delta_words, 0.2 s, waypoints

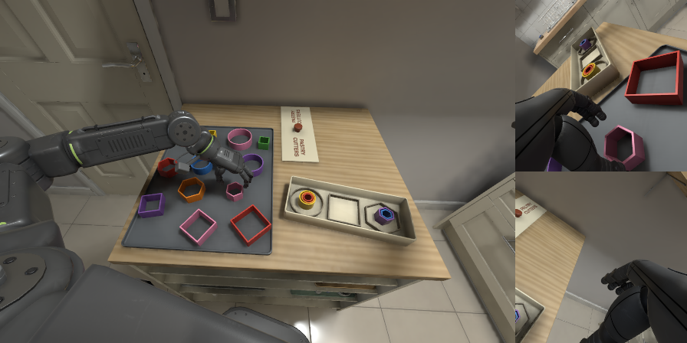R 409 208 223, 0 100 0, 32 0 95, 81, tips 13 -10 103, 18 89 104, 3 90 105, -11 90 102, -24 88 86. L -67 466 341, 0 100 0, -100 0 7, 54, tips 12 -6 105, 20 -72 105, 5 -72 105, -8 -33 55, -18 -33 50. Base. Head 18 51. Camera 529, 0 77 63, 100 0 0

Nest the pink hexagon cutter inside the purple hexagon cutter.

R right 0 tipaway 0 L down 11 open 6t500503500i501497500m500497500r500500500l500500500 B500500500
